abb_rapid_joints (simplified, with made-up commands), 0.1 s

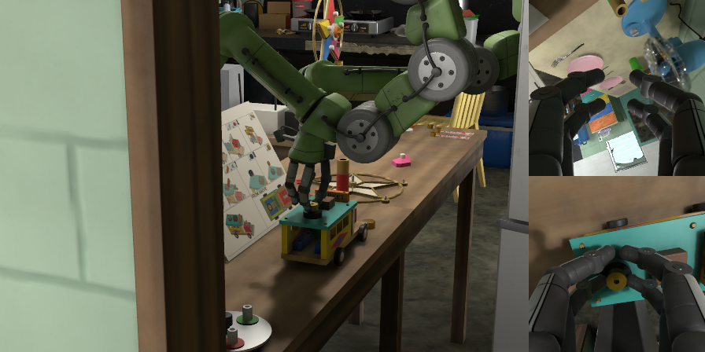R joints -45 -27 84 35 29 -106 162, 389 81 137, 11 1 -99, 10 -99 0, 4, tips 19 -9 146, 18 11 146, -18 18 146, -18 -19 146. L joints 16 -19 53 94 149 99 27, 574 340 323, 68 20 -71, 13 92 38, 25, tips 18 20 147, 18 -21 147, -18 -20 146, -18 20 147. Torso joints 835. Base. Camera -640 1465 677, 61 -74 -27, -77 -63 -1
T_ROB_R: MoveAbsJ [-44.6,-26.9,84.1,35.3,29.3,-105.9,162.2], v10, fine, tool0;
T_ROB_R: g_MoveTo 3.6;
T_ROB_R: Set_thumb [18.6,-9.0,146.0];
T_ROB_R: Set_index [18.4,10.6,145.7];
T_ROB_R: Set_middle [-18.4,18.1,146.4];
T_ROB_R: Set_ring [-18.4,-19.3,146.5];
T_ROB_L: MoveAbsJ [16.0,-18.5,52.8,93.5,149.4,99.3,27.0], v10, fine, tool0;
T_ROB_L: g_MoveTo 25.0;
T_ROB_L: Set_thumb [18.4,20.3,146.9];
T_ROB_L: Set_index [18.4,-20.7,146.7];
T_ROB_L: Set_middle [-18.4,-20.5,146.2];
T_ROB_L: Set_ring [-18.4,20.4,146.6];
Set_torso [834.6];
Set_base [0.0,0.0,0.0];

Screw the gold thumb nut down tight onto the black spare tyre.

T_ROB_R: MoveAbsJ [-44.3,-27.6,85.2,36.0,30.2,-107.1,159.4], v50, fine, tool0;
T_ROB_R: g_MoveTo 35.0;
T_ROB_R: Set_thumb [18.7,-25.3,146.2];
T_ROB_R: Set_index [18.4,25.7,146.1];
T_ROB_R: Set_middle [-18.4,26.1,146.4];
T_ROB_R: Set_ring [-18.4,-24.8,146.4];
T_ROB_L: g_MoveTo 25.1;
T_ROB_L: Set_thumb [18.4,20.6,146.5];
T_ROB_L: Set_index [18.4,-21.4,146.8];
T_ROB_L: Set_middle [-18.4,-19.7,146.2];
T_ROB_L: Set_ring [-18.4,20.4,146.9];
Set_base [-0.1,-0.1,0.0];
